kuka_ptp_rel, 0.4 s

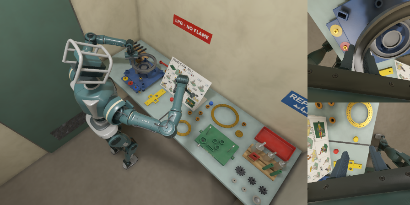R joints 118 71 -101 103 -78 103 103, 415 -379 1173, 0 0 -100, -95 -33 0, 46. L joints 104 45 -110 94 -81 79 100, 494 236 1043, -1 0 -100, 80 -59 -1, 22. Torso joints 481. Base. Camera -160 -761 2153, 37 41 -83, 73 -69 -2

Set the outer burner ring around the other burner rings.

R: PTP_REL {A1 0.05, A2 -0.04, A3 0.03, A4 -0.04, A5 0.04, A6 0.07, A7 0.01}
L: PTP_REL {A1 -2.68, A2 -2.02, A3 -1.42, A4 1.68, A5 -2.35, A6 -3.86, A7 25.05}
L: GRIP(0.4)
